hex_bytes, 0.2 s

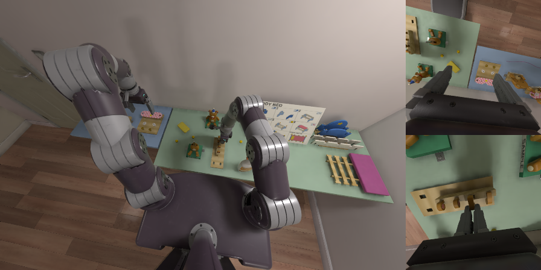R 137 830 440, 0 100 0, 16 0 99, 9. L -305 526 455, 0 100 0, -99 0 14, 94. Base. Camera 909, 0 86 51, 100 0 0

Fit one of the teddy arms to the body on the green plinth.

92E75A71A800800800FFF8048027FF800800800000800800800
